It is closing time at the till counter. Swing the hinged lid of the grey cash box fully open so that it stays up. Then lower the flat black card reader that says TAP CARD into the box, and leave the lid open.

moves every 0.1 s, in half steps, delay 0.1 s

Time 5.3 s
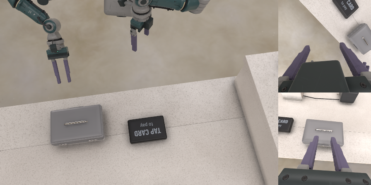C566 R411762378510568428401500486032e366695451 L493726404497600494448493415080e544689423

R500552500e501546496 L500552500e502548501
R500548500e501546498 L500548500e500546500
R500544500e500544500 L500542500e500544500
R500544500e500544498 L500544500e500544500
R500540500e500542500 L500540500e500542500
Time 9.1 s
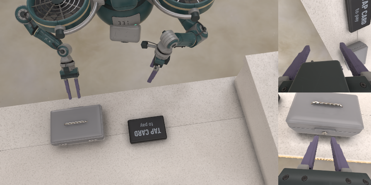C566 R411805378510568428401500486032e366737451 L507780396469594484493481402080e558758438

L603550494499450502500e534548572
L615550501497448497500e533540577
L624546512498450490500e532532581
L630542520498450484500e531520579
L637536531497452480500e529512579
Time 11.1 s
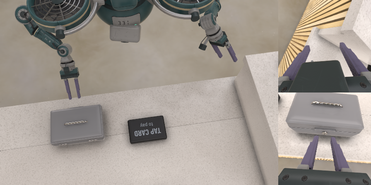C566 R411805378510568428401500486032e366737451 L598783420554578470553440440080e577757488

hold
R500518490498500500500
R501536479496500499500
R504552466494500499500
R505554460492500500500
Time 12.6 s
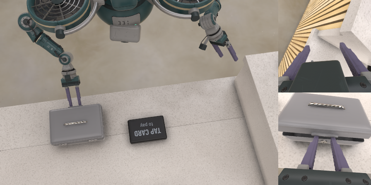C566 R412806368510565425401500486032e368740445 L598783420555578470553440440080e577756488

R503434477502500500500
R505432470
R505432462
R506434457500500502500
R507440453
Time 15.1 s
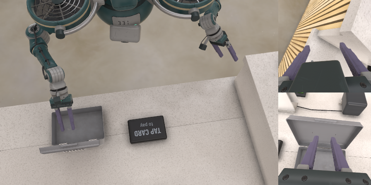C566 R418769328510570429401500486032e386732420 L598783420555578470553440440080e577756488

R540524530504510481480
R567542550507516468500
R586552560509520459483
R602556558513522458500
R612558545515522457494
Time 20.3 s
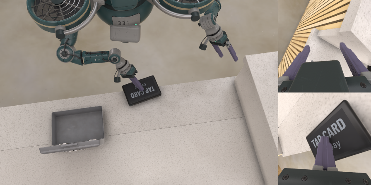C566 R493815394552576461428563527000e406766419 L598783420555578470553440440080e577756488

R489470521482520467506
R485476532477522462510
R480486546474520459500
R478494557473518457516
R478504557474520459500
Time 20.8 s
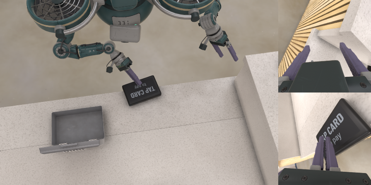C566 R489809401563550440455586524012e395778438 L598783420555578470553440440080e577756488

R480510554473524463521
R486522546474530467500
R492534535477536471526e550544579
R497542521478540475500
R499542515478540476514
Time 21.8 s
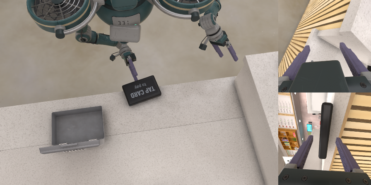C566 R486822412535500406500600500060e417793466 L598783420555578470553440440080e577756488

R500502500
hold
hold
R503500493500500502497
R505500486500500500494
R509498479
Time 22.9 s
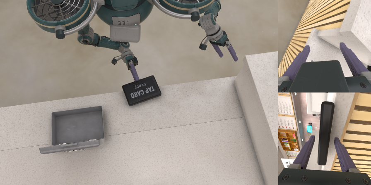C566 R488821405534500406500600500051e421793462 L598783420555578470553440440080e577756488

R502500491500500500460
R501500496500500500460
R502500500500500500467
hold
hold
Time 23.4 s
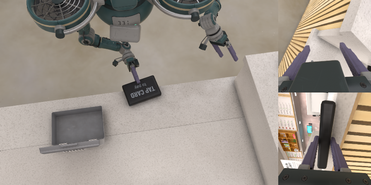C566 R489821403534500406500600500029e421793461 L598783420555578470553440440080e577756488

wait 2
R501480498
R501458494502500501500
R496430484506500501500
R490414474509502502500
R470414454513504503500e457490482
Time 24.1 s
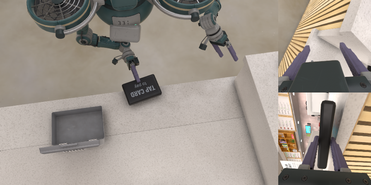C566 R489812402534505406498600505029e415792462 L598783420555578470553440440080e577756488

R451426433517506504500
R433442417520508506500
R423450409524508507500
R417460411525508509500
R410464415525510509500e447458434
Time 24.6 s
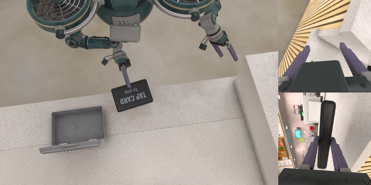C566 R474797383528527408493596526029e403787450 L598783420555578470553440440080e577756488

R403470422524510507500
R397474428524510505500
R392482433522508505500
R393486441522508505500
R389490446520510506500
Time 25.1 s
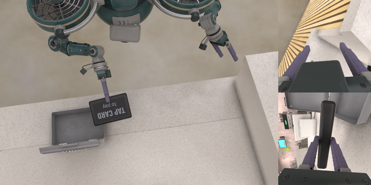C566 R449791365520549415490587547029e386771439 L598783420555578470553440440080e577756488

R387492449518510506500
R388494453517508504500
R390492454517508504500
R407492463515508503500
R432494473511506504500
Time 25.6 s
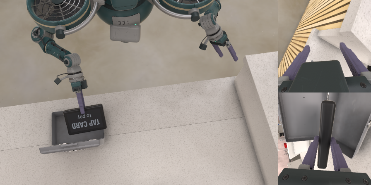C566 R421790352512564424490577563029e376756439 L598783420555578470553440440080e577756488

R466498486
hold
hold
hold
R500514498
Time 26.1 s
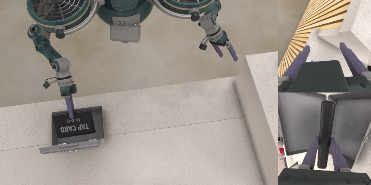C566 R415789350510567426490574566029e376755438 L598783420555578470553440440080e577756488

R501530494498500499500
R500554492498502499500
R500564490496502499500
R500560492
R501546494496500501500
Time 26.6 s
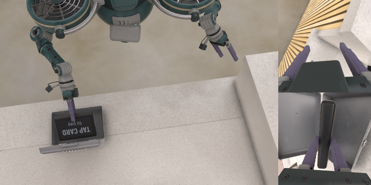C566 R415801348510565425492576565029e378760439 L598783420555578470553440440080e577756488

R501528496496500501500
R500520498498500500540
R500506498500500498540
R500506498500500498540
R500506498502500500540
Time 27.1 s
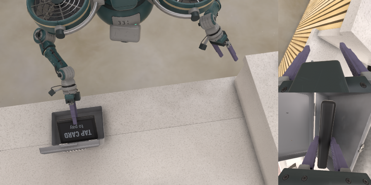C566 R415806347510564424491577563029e379763440 L598783420555578470553440440080e577756488

R500506498502500500540
R500506498502500500540
R500506500502500500540
R502502500502500500540
R500498500500500500537
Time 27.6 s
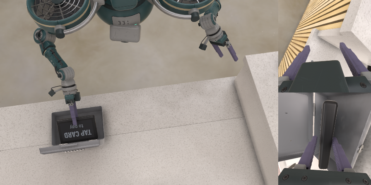C566 R415807347510564424491577564048e379763439 L598783420555578470553440440080e577756488

hold
hold
hold
R500500500
hold
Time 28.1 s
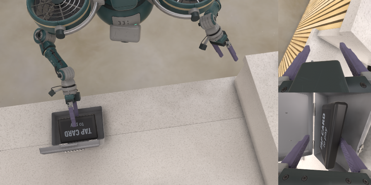C566 R415807347510564424491577563080e379763440 L598783420555578470553440440080e577756488

R500502498502500500500
R501506496504500499500
R501512494506500501500
R502522491513500501500
R500530492517500502500
R500532492521500503500
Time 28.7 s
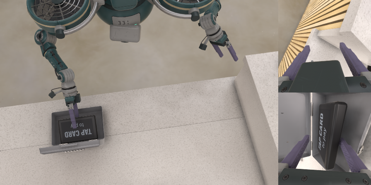C566 R415810346510569428491572569080e382763436 L598783420555578470553440440080e577756488

R501528494524500505500
R500522498528502504500
R500520502528502504500
R499514506528500504500
R500512508526500504500
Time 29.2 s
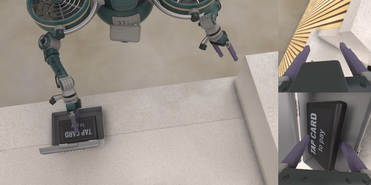C566 R415817346507584446489555583080e388762428 L598783420555578470553440440080e577756488

R498508509525500502500
R500504508521500503500
R500494508513500501500
R500486508504500501500
hold
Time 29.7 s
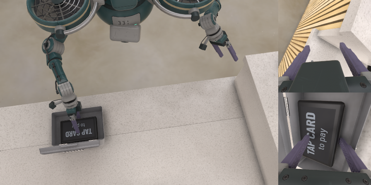C566 R415818348505592461488540591080e391760424 L598783420555578470553440440080e577756488

hold
hold
R499486506
R497470513
R496452519
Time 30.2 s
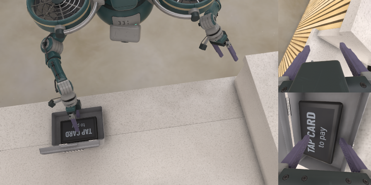C566 R415814350505592461488540591080e390759424 L598783420555578470553440440080e577756488

R496440526498500500500
R495428532491500498500
R493424539483500496500
R492422543470500495500
R492426543462500495500
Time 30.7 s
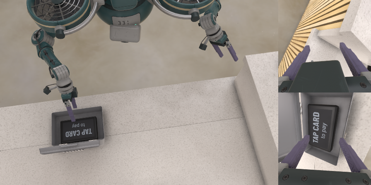C566 R413796358506586449489551585080e378753433 L598783420555578470553440440080e577756488

R495438538466498494500
R497454530474498496500
R500474516485498497500
hold
hold
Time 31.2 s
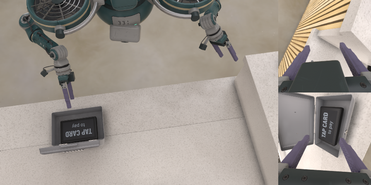C566 R412786364509574434490567573080e369744445 L598783420555578470553440440080e577756488

hold
hold
hold
hold
hold
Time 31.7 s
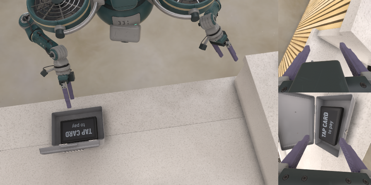C566 R412786364509574434490567574080e369744445 L598783420555578470553440440080e577756488

hold
hold
hold
hold
hold
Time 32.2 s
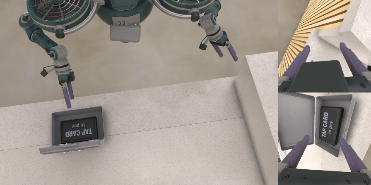C566 R412786364509574434490567574080e369744445 L598783420555578470553440440080e577756488

done
